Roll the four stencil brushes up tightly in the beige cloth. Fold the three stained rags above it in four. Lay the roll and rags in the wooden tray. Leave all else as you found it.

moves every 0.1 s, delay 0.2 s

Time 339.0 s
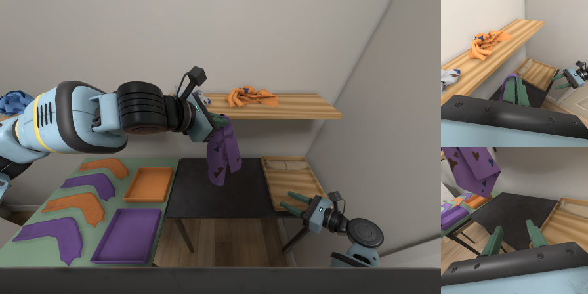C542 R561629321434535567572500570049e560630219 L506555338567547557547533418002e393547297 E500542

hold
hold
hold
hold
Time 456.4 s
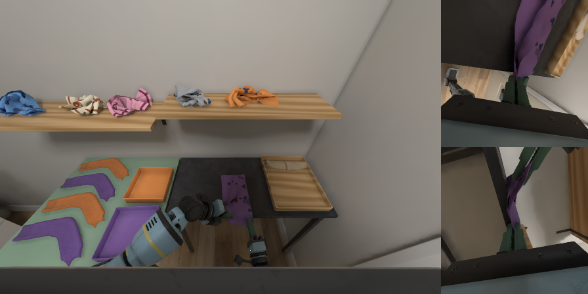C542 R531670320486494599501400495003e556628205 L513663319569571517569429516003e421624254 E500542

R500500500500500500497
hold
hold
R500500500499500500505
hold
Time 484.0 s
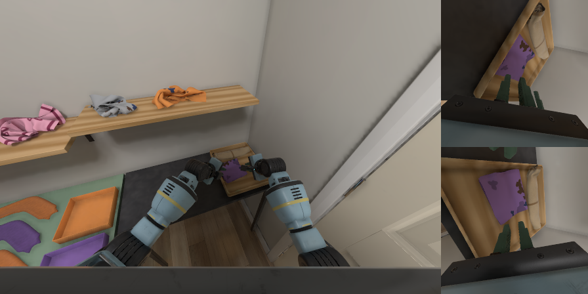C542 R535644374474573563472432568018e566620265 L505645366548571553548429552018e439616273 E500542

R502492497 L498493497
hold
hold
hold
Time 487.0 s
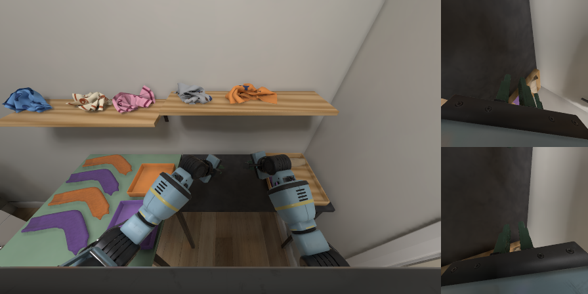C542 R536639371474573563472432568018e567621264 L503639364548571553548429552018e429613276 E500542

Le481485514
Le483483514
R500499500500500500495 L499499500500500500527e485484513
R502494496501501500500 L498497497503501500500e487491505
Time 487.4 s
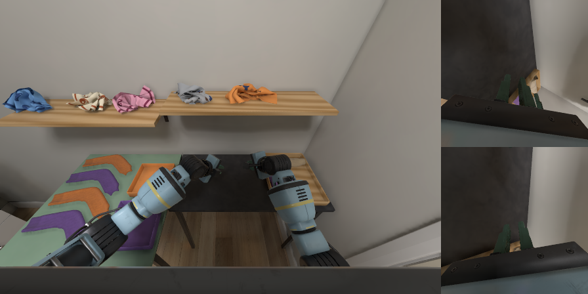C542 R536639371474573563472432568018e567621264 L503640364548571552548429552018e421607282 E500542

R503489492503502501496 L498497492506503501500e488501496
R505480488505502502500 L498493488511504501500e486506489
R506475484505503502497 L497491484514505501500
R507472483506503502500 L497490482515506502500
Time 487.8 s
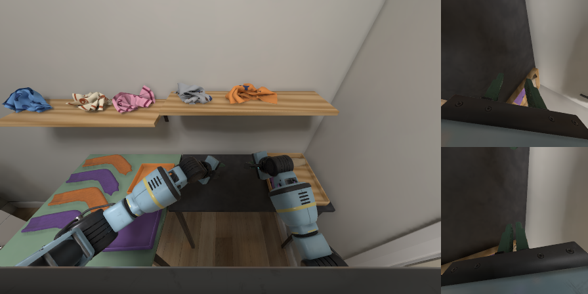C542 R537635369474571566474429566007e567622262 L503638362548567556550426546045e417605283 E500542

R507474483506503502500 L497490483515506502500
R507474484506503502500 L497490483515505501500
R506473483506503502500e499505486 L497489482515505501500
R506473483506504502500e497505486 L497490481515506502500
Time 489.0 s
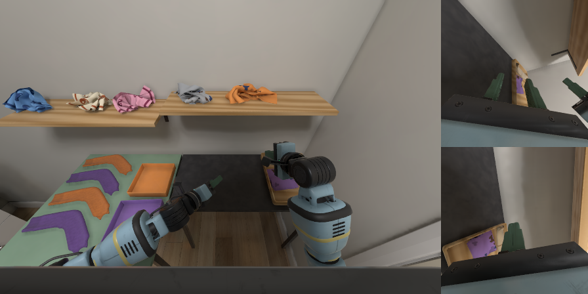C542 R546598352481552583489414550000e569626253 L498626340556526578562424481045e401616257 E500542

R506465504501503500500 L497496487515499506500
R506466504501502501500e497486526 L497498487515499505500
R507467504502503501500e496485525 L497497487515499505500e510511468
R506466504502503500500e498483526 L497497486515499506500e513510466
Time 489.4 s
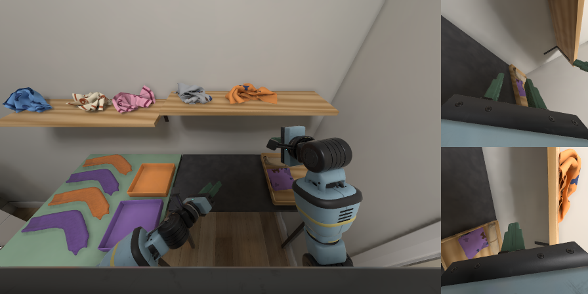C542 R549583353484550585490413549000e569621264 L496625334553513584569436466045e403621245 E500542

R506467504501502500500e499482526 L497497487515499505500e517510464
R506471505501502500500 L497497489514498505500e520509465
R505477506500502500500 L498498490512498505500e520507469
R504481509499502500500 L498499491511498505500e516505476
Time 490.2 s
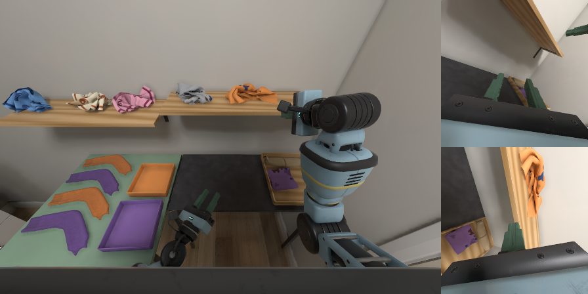C542 R554560361489551585494414551000e567604287 L494624325546486587581467452045e414627221 E500542

R504493524495501499500 L500500493513493507500
R504490524495501500500 L500499493514494507500
R503491524494501500500 L500500492513494507500
R503492522495501499500 L500500493512494507500
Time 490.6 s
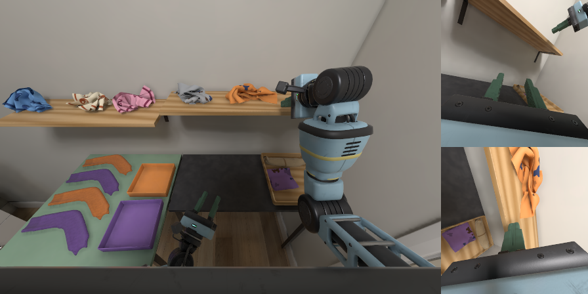C542 R555556372491559580494419559000e568593295 L494624321540473588588486455045e413627224 E500542

R502493518496501499500 L500499494510495505500
R502495512 L500499496507496503500
R501498505499500500500 L500500498503498502500
hold
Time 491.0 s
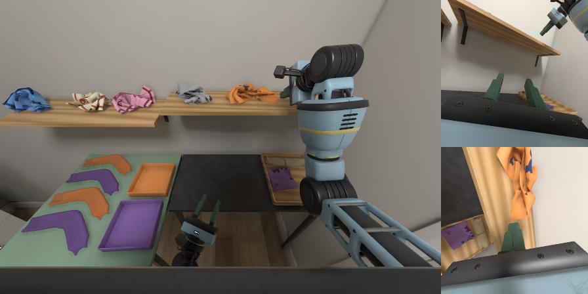C542 R556554380493564577494423564000e568586299 L494623319536464586592498461045e413627225 E500542

R500499500
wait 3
L501500500
hold
hold
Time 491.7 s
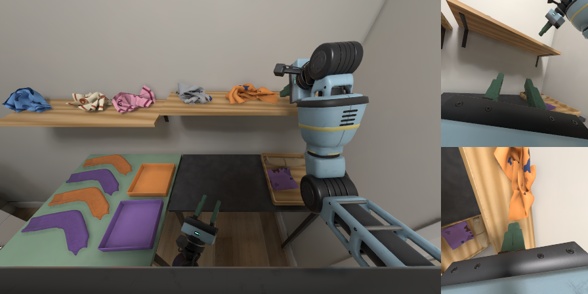C542 R557553381493564576494423564000e568584300 L494623318536463586592500462045e414627226 E500542

R499502505
R499505512
R498507518
R498508522
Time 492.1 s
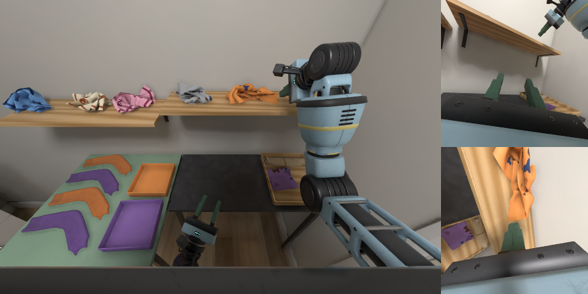C542 R556554382493564576494423564000e568584300 L494623319536463586592500462045e414627226 E500542

R497509524e494494503
R497509523
R498510519
R500510514
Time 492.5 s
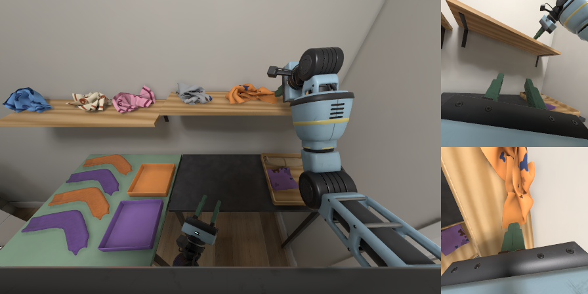C542 R555558392493565576494424564000e567582301 L494623319536463586592500462045e414627226 E500542

R500508508
R500506504
hold
hold
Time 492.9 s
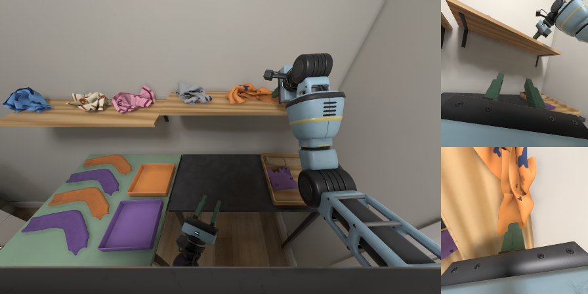C542 R555561397493564576494423564000e566581302 L494623319536463586592500462045e414627226 E500542

R500500500
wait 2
R500502500
R500503500
R500504500
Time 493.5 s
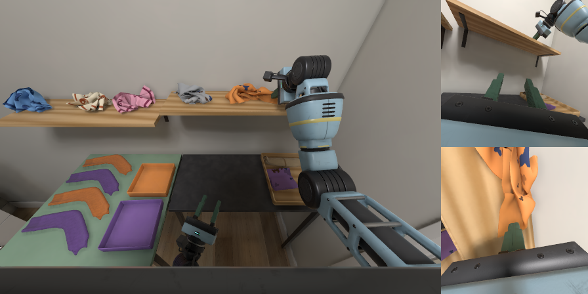C542 R555562397493564576494423564000e566582301 L494623319536463586592500462045e414627226 E500542

R500504500
R500504500
R500503500
R500504500
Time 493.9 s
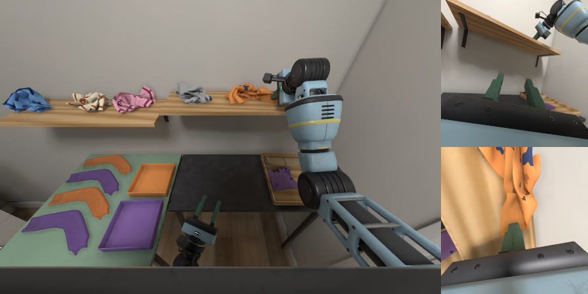C542 R555564397493564576494423564000e566583301 L494623319536463586592500462045e414627226 E500542

R500505500
R500500500
hold
hold
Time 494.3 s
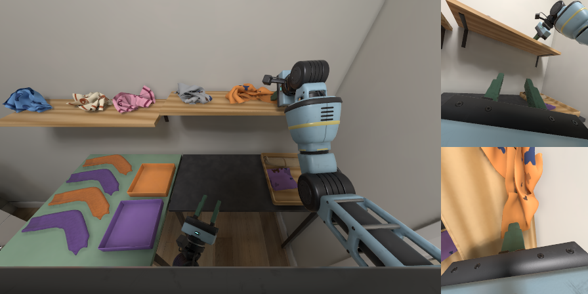C542 R555564398493564577494423563000e566583301 L494623319536463586592500462045e414627226 E500542

hold
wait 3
R501501498
R501501495
R501501492
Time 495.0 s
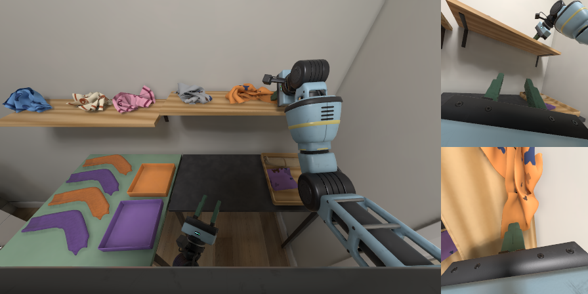C542 R555564397493564576494423564000e566583301 L494623319536463586592500462045e414627226 E500542

R501501490
R502501489
R502501489
R502501489
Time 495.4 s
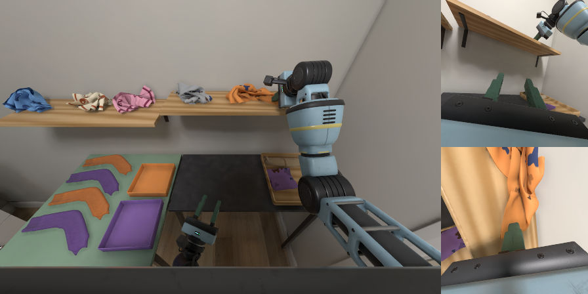C542 R555564394493564576494423564000e567585299 L494623319536463586592500462045e414627226 E500542

R501501489
R501501490
R501501490
R502501489
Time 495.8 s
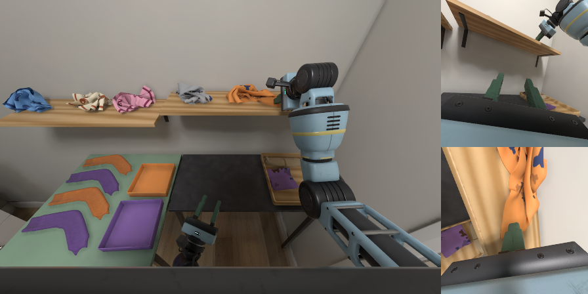C542 R556564389493564577494423564000e568589297 L494623319536463586592500462045e414627226 E500542

R502501489
R501501489
R501501490
R501501490
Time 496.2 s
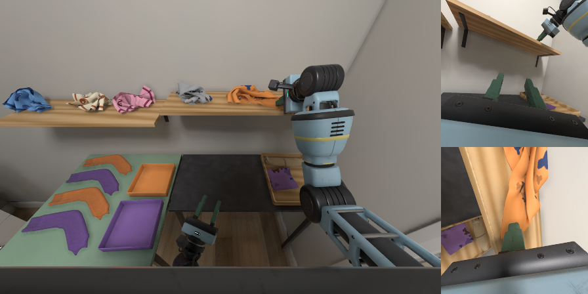C542 R557564385493564577494423564000e569591296 L494623319536463586592500462045e414627226 E500542

R501501490
R501501491
R501501494
hold
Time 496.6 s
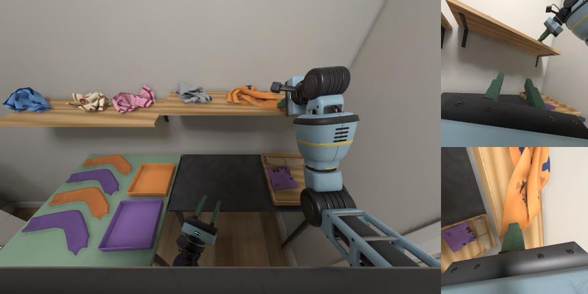C542 R557564380493564577494423564000e569593295 L494623319536463586592500462045e414627226 E500542

hold
hold
hold
hold
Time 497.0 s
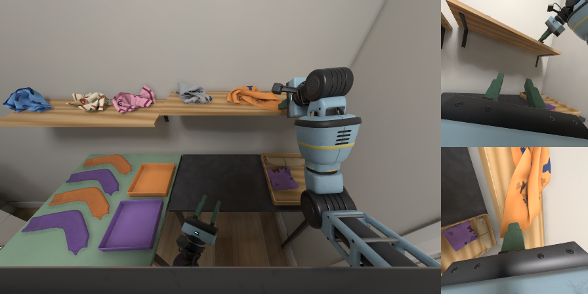C542 R557565378493564576494423564000e570594294 L494623319536463586592500462045e414627226 E500542

hold
hold
hold
hold
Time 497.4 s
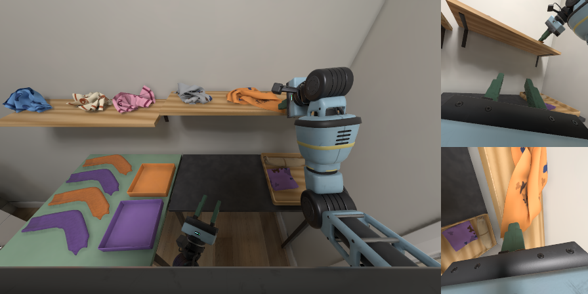C542 R557565378493564576494423564000e570594294 L494623319536463586592500462045e414627226 E500542

R500501497
R500501494499500500500
R501500493
R501501493
R500501495
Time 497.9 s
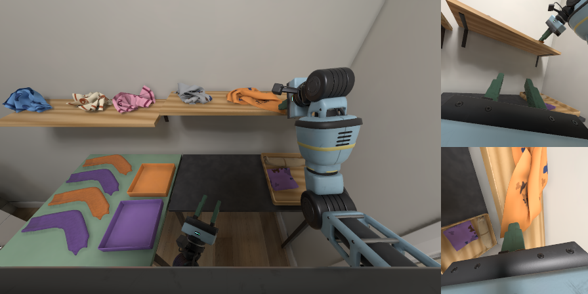C542 R557565377493564576494423564000e570594294 L494623319536463586592500462045e414627226 E500542

hold
hold
hold
hold
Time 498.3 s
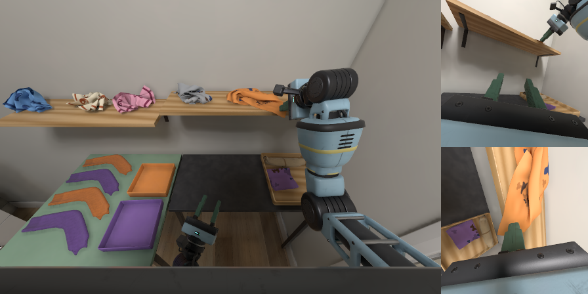C542 R557565375493564576494424564000e570595293 L494623319536463586592500462045e414627226 E500542

hold
R500495499
R500490496501500500500
R501487489506499501500
R503487483511497502500
R503490480514496502500
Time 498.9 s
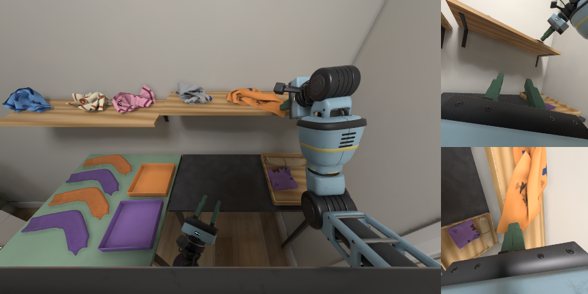C542 R557562373492563577494423563000e570595293 L494623318536463586592500462045e414627226 E500542

R503492481514496502500
R502496488509498501500
hold
hold
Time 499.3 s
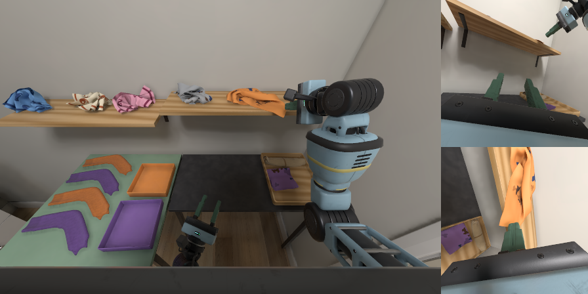C542 R558558366487549586493413548000e572602288 L494623319536463586592500462045e414627226 E500542

hold
hold
hold
R501504497507498501540
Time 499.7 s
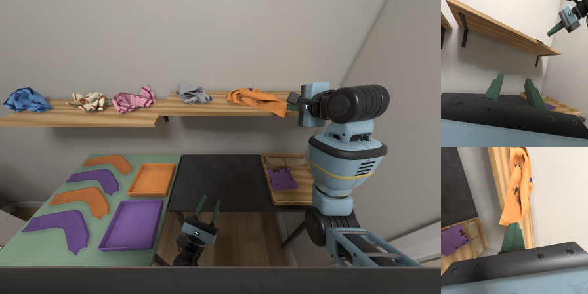C542 R559558365487546588493411546000e573603286 L494623319536463586592500462045e414627226 E500542

R502508494513497503540e499527473
R503511492515497503540e498531466
R502510492516497503529e499529463
R502510493516496503500e500526461
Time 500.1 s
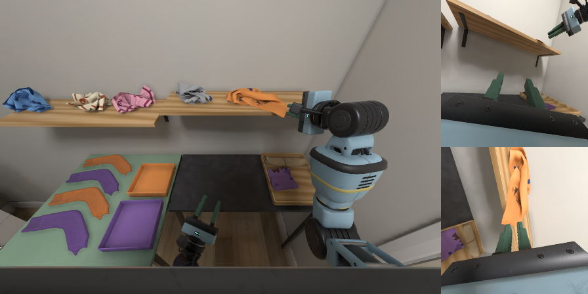C542 R559561363482532593495405532027e572612277 L494623318536463586592500462045e414627226 E500542

R502511493515496503500e500523461
R502511494515497503500e501520462
R502511495515497504500e503517464
R500509499515496504500e505513469
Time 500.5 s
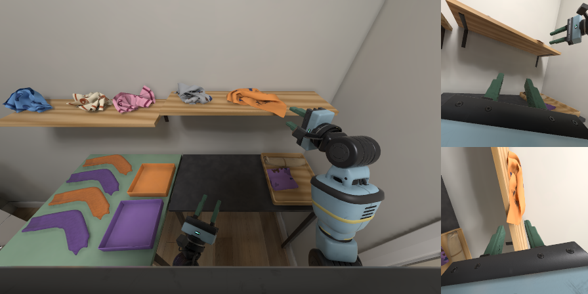C542 R560565361477512596497401512042e572620265 L494623319536463586592500462045e414627226 E500542

R499509503515496504500
R499508504512497504500
R500506503509498503500
hold
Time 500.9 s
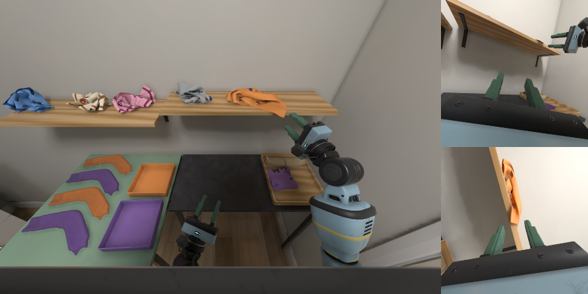C542 R560569361471490595503401490042e574626252 L494623319536463586592500462045e414627226 E500542

R500501500
hold
hold
R499500502
R497499505
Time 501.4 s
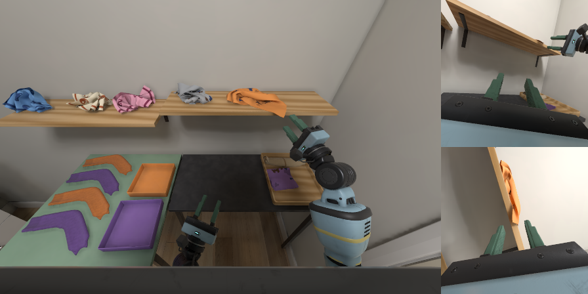C542 R560570361470483594505401484042e577626248 L494623319536463586592500462045e414627226 E500542

R494499507
R492499509
R493499510
R495498511
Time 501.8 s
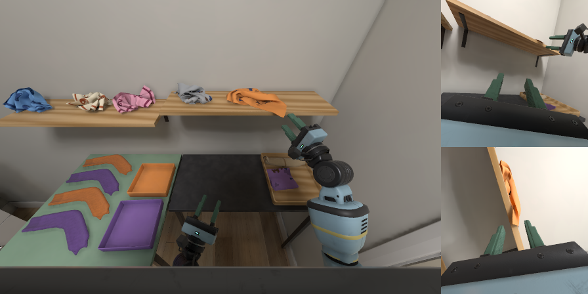C542 R558569363470483594505401484042e576626250 L494623319536463586592500462045e414627226 E500542

R496498512
R496498512e493497511
R497498509
R498499507
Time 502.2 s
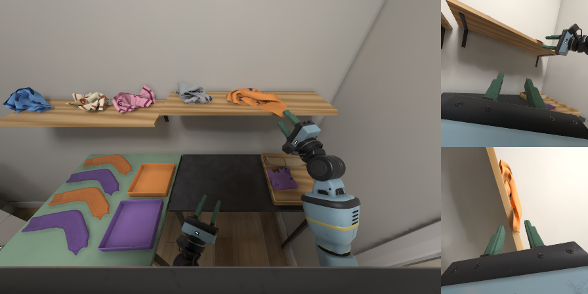C542 R556569368470483594505401484042e574625255 L494623319536463586592500462045e414627226 E500542

hold
hold
hold
R500500500500500500495
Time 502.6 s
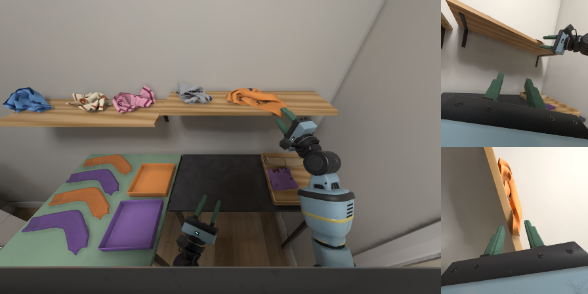C542 R555568371470483594505401484042e573624257 L494623319536463586592500462045e414627226 E500542

hold
R500500500500500500495
hold
R500500500500500500495
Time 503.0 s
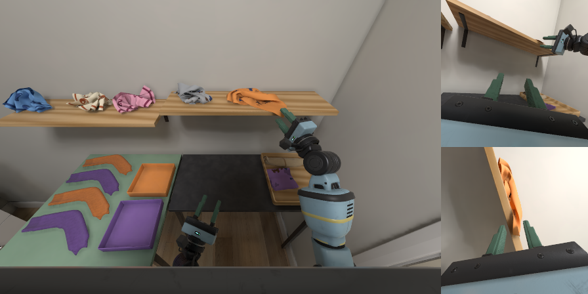C542 R555568371470483594505401484037e573624257 L494623319536463586592500462045e414627226 E500542

hold
R500501500500500500495
hold
R500500500500500500495
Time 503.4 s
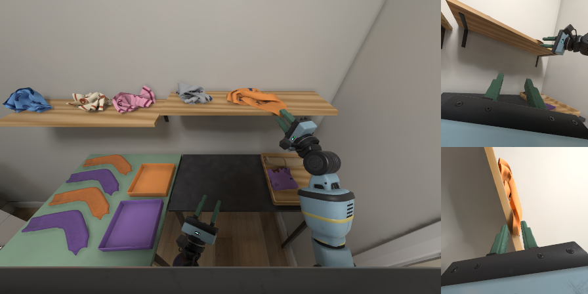C542 R555568371470483594505401484022e573624257 L494623319536463586592500462045e414627226 E500542

hold
R500500500500500500495
hold
R500500500500500500497
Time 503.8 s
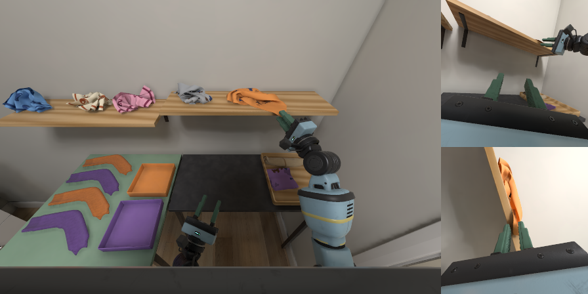C542 R555568371470483594505401484017e573624257 L494623319536463586592500462045e414627226 E500542

hold
R500500500500500500497
hold
R500501500500500500497
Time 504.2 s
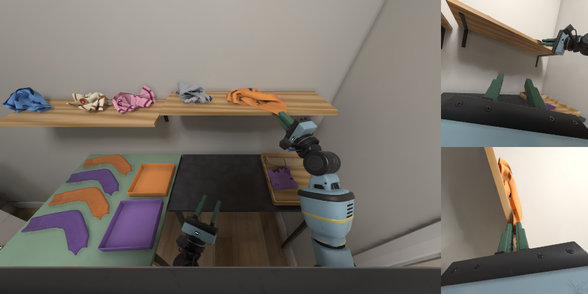C542 R555568371470483594505401484007e573624257 L494623319536463586592500462045e414627226 E500542

hold
hold
R500500500500500500505
hold
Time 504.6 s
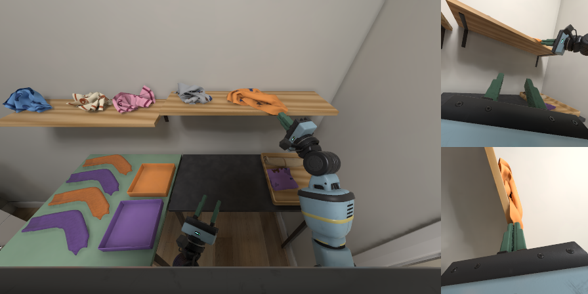C542 R555568371470483594505401484002e573624257 L494623319536463586592500462045e414627226 E500542

hold
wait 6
R498493500499500500500
R496486498497499499500
R495477496495498498500
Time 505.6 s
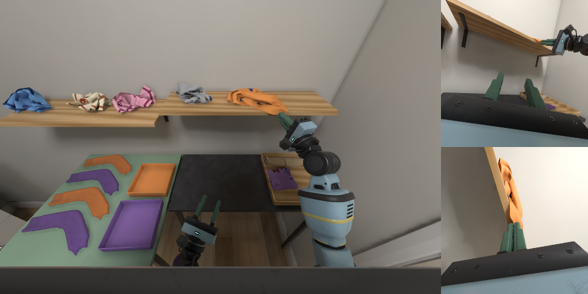C542 R555568371470483594505401484002e573624257 L494623319536463586592500462045e414627226 E500542

R493472495494498498500e494490522
R492470494494498498500e493487525
R490471493494498498500e496486526
R489471492494498498500e498484526
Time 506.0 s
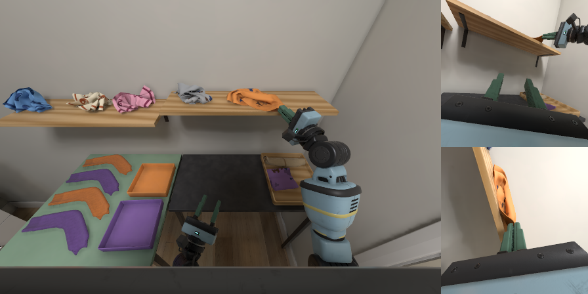C542 R553559369468490594503401490002e571621264 L494623319536463586592500462045e414627226 E500542

R489471492495498498500e498482526
R488471491495497498500e498479526
R488472491494497498500e498478527
R488471491494498498500e498475528
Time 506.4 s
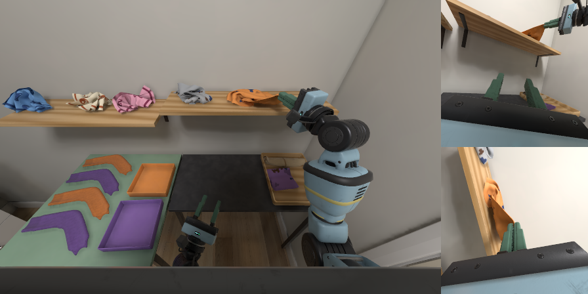C542 R548546366465499594501400499002e569614275 L494623319536463586592500462045e414627226 E500542

R488472491495498497500e497473527
R487472490495498497500
R488472490495498498500
R488472489495498499500
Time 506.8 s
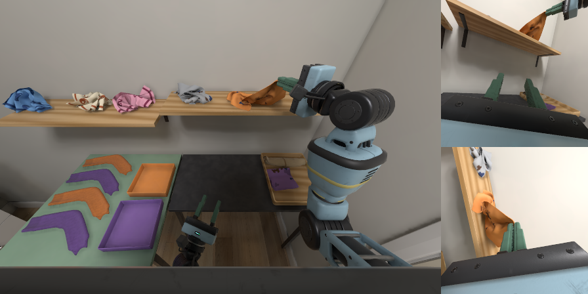C542 R543534362462508592497400507002e568603287 L494623319536463586592500462045e414627226 E500542

R487473487495498498500
R486475486496499498500e491471518
R486475485497499499500e489472516
R486475484497499499500e490471514
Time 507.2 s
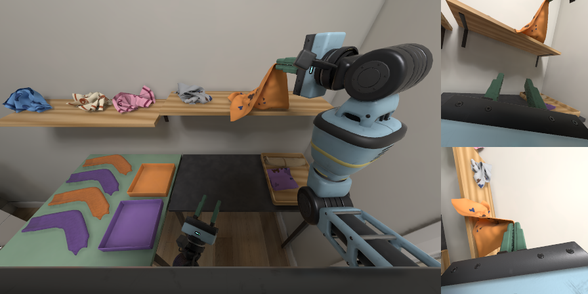C542 R538522357460516590494401514002e567590297 L494623319536463586592500462045e414627226 E500542

R486475483497498498500e490469513
R486476484497498498500
R486479484497499499500e497470510
R488487483497499499500e506476508
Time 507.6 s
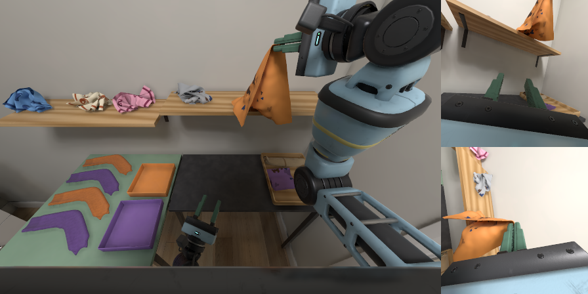C542 R531510349459521589491402519002e561574304 L494623319536463586592500462045e414627226 E500542

R490498483496499498500e512485504
R492511483496499498500e517496501
R494519483496500498500e521503498
R495523488496500498500e521506498
